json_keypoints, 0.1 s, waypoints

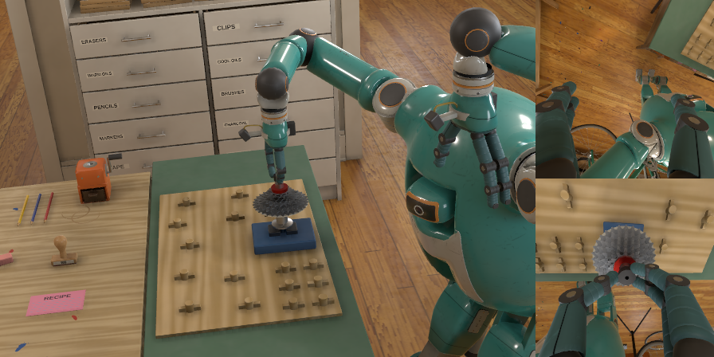R 342 -326 197, -2 -5 -100, -26 -97 6, 16, tips 0 -16 144, 12 16 146, -12 17 146. L 301 320 470, 0 0 -100, 0 -100 0, 126, tips 0 75 145, 12 -74 147, -12 -74 147. Base. Camera 1024 1226 1092, -34 -81 -47, -90 42 -7
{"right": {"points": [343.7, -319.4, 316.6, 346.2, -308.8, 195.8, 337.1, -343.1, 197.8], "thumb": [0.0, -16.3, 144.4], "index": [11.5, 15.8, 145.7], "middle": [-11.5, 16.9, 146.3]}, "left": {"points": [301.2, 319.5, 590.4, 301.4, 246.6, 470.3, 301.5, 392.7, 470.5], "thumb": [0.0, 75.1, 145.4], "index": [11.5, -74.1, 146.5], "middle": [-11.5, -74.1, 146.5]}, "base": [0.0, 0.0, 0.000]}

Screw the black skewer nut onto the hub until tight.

{"right": {"points": [343.9, -319.6, 316.2, 347.1, -308.4, 195.4, 336.2, -343.2, 197.4], "thumb": [0.0, -17.4, 144.1], "index": [11.5, 17.1, 145.4], "middle": [-11.5, 18.1, 146.0]}, "left": {"points": [301.4, 319.2, 590.2, 301.4, 246.1, 470.3, 301.4, 392.2, 470.2]}, "base": [-0.1, -0.1, 0.000]}
